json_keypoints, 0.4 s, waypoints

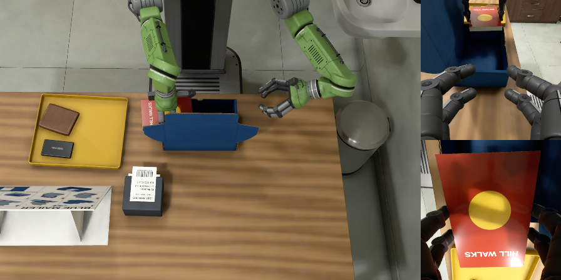R 505 -108 936, 0 -1 -100, 100 9 0, 99, tips 18 -58 147, 18 56 147, -18 57 147, -18 -58 147. L 479 206 972, 0 -89 -47, -100 0 -1, 40, tips 18 28 146, 18 -28 147, -18 -28 147, -18 28 147. Base. Camera 1232 -40 2399, -40 4 -92, 2 100 4
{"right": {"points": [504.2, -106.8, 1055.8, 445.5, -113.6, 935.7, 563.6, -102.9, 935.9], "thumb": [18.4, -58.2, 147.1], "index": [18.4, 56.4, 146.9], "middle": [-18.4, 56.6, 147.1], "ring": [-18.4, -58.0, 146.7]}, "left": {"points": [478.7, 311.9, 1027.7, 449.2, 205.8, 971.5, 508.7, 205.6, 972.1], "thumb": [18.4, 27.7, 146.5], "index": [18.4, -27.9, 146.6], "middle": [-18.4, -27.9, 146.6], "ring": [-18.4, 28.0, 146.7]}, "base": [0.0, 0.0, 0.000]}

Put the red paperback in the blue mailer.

{"right": {"points": [509.8, -8.5, 1033.7, 458.4, -9.1, 913.5, 562.3, -8.8, 914.0], "thumb": [18.4, -34.2, 147.1], "index": [18.4, 18.4, 144.0], "middle": [-18.4, 19.6, 145.1], "ring": [-18.4, -18.0, 144.7]}, "left": {"points": [478.4, 312.4, 1027.7, 448.9, 206.3, 971.5, 508.4, 206.1, 972.2], "thumb": [18.4, 27.6, 146.9], "index": [18.4, -27.8, 146.5], "middle": [-18.4, -27.8, 146.5], "ring": [-18.4, 28.4, 146.9]}, "base": [-0.1, 0.0, 0.000]}
